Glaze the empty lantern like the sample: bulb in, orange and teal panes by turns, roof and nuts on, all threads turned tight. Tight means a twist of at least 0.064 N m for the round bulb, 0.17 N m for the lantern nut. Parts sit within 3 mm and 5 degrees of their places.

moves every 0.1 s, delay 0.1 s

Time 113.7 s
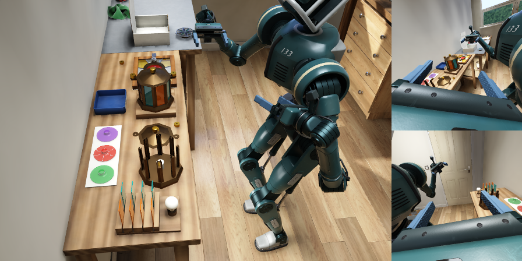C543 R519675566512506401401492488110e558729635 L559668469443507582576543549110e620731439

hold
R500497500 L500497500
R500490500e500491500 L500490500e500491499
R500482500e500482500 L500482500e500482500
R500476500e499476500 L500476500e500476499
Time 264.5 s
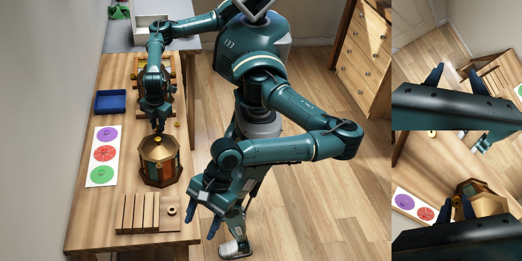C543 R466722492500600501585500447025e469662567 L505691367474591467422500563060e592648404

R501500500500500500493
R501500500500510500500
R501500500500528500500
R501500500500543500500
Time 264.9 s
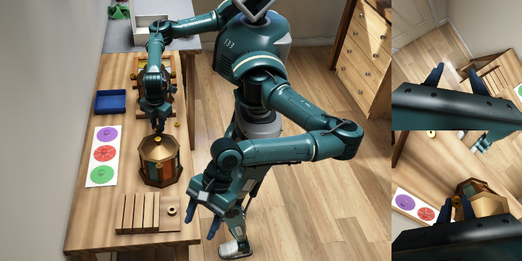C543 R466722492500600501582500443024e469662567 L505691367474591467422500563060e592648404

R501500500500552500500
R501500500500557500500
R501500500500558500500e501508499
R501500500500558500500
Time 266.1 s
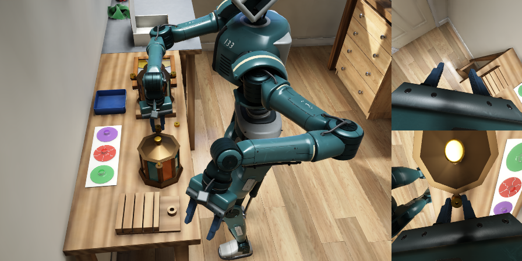C543 R466722492500600500402500482024e470668567 L505691367474591467422500563060e592647404

R501499500500557500500
R501499500500558500500
R501499500500558500500e502510498
R501499499500558500500
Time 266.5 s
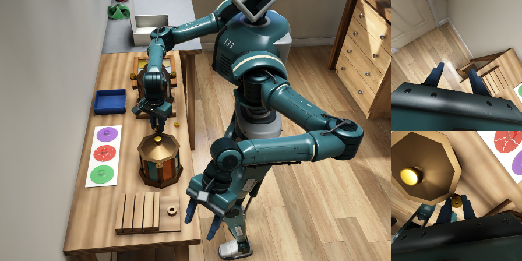C543 R466722492500600500420500560024e470670567 L505691367474591467422500563060e592647404

R501499499500557500500
R501499499500557500500
R501499499500557500500
R501499499500558500500
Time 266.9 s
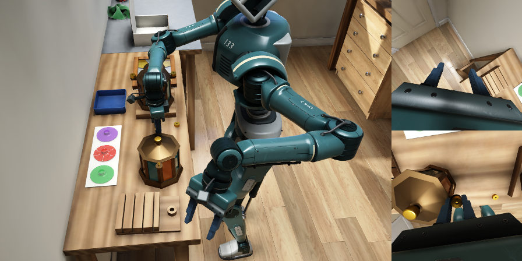C543 R466722492500600500491500600024e471674567 L505691367474591467422500563060e592648404

R501499499500558500500
R500499499500557500500
R500499499500557500500
R500499499500553500500
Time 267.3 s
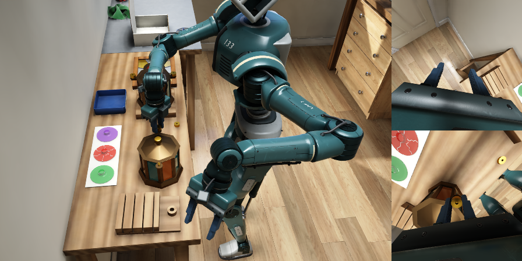C543 R466722492500600500567500574024e472677566 L505691367474591467422500563060e592648404

R500498499500544500500
R500498499500530500500
R500498499499514500500
hold
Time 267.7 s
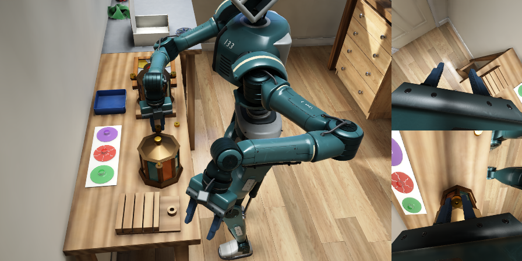C543 R466722492500600501598500521024e474680566 L505691367474591467422500563060e592648404

hold
R500498499500500500510
R500498499500500500507
hold
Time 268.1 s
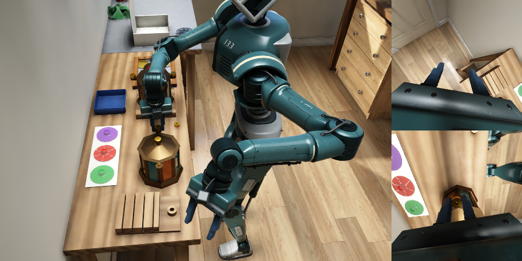C543 R466722492500600500598500517027e474680565 L505691367474591467422500563060e592648404

hold
R500501500500497500500
R500501500500481500500
R500500500500462500500e498496501
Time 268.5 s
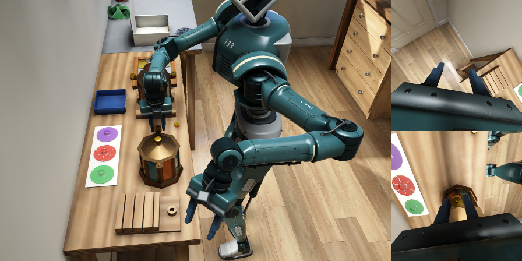C543 R466722492500600500598500519031e474680565 L505691367474591467422500563060e592648404

R500500501500449500500
R500501500500442500500
R500500500500440500500
R500500500500440500500
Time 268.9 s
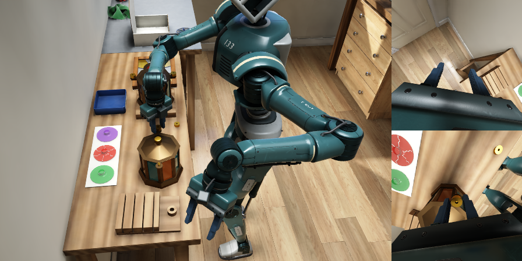C543 R466722492500600500565500576031e472677566 L505691367474591467422500563060e592648404

R500500501500440500500
R500500501500440500500
R500500500500440500500
R500500500500439500500
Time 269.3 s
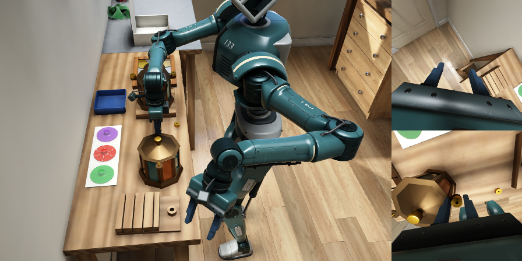C543 R466722492500600500485500599031e471673567 L505691367474591467422500563060e592648404

R500500500500439500500e499495500
R500500500500440500500
R501500500500440499500
R501500500500440500500
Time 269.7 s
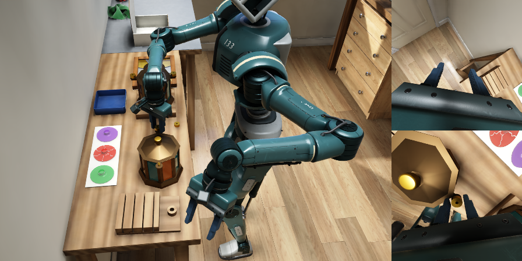C543 R466722492500600500415500552031e470670567 L505691367474591467422500563060e592648404

R500500500500439500500
R500500500500439500500
R500500500500439500500
R500500500500440500500
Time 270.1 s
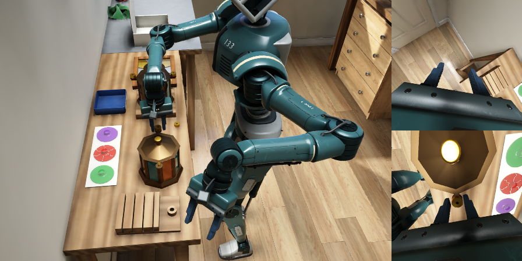C543 R466722492500600500405500468031e470667567 L505691367474591467422500563060e592648404

R500500500500440499500
R500500500500440499500e500500500
R500500500500439500500
R500500500500439500500
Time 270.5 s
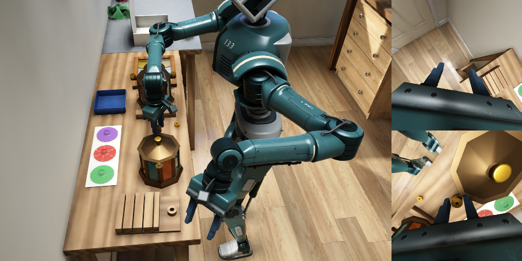C543 R466722492500600500463500407031e469665567 L505691367474591467422500563060e592648404

R500500500500440500500
R500500500500441499500
R500500500500449499500
R500500500500459500500
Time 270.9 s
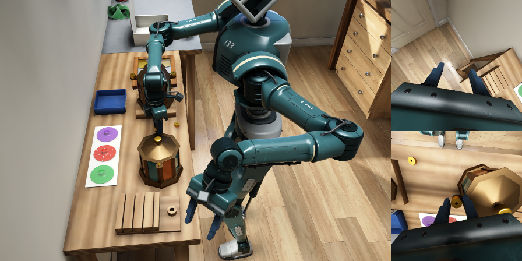C543 R467722492500600500538500407031e469663567 L505691367474591467422500563060e592648404

R500500500500472500500
R500500500500483500493
R500500500500492500500
R500500500500497500493
